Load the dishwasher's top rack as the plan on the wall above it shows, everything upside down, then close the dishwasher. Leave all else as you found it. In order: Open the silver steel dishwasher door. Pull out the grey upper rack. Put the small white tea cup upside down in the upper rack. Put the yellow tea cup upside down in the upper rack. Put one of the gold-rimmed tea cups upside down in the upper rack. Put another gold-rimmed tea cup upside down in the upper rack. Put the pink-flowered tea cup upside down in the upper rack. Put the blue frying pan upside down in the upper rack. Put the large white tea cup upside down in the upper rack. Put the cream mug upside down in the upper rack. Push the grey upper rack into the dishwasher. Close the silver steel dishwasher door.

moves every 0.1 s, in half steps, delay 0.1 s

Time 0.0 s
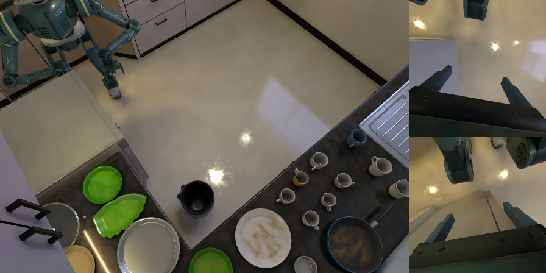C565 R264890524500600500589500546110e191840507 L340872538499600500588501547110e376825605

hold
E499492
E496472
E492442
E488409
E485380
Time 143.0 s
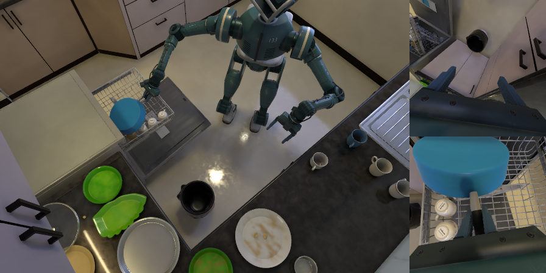C565 R397860484446580474433478571020e455800566 L589810395454586477575523438094e669796447

R444526557497504509500 L566512474499504460500
R455518551 L543508483499502475500
R469510536 L524504489500502489500
R480504525 L508502497
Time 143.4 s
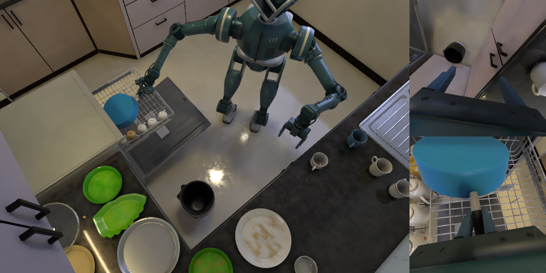C565 R385868496442578477436474572020e455799568 L604813389480595477576501435094e669790445

R489500512
hold
hold
hold
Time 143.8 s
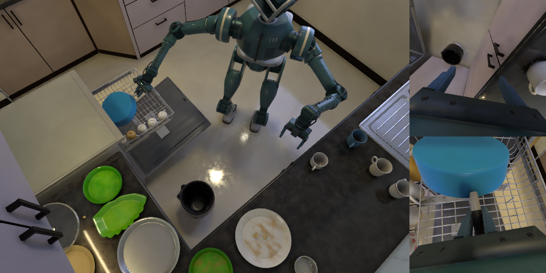C565 R382869500442578477436474572020e455798569 L605813388481596477576500435094e669790445

hold
hold
R500492497 L501502499
R501492499
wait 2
R499494499
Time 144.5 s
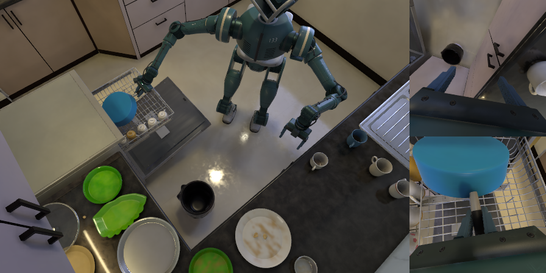C565 R383868499442578477436474572020e455798569 L605813388481596477576500435094e669790445

hold
R496498496
R490504493497502506500
R484514488496504507500
R474522481493506507500
R468530476493506507500
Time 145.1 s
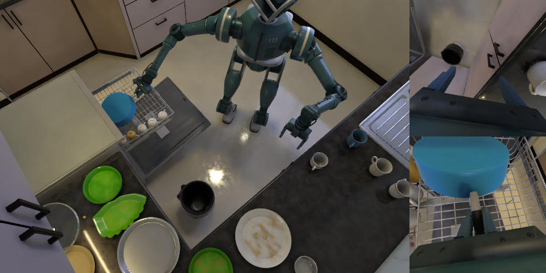C565 R381870498440577478438473573020e455801566 L605813388481596477576500435094e669790445

R467532474493506507500
R474532475
R478528479495502509500
R485526486495500509500
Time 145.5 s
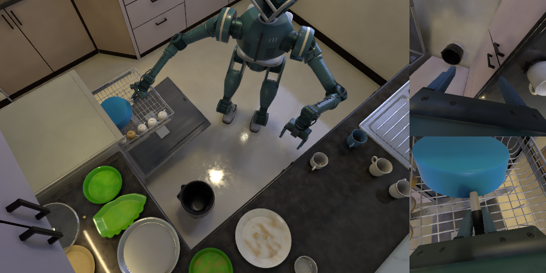C565 R374879493438576479441474576020e458810552 L605813388481596477576500435094e669790445

R493524493493500507500
R499526499
R500526500496500507500
R504530501
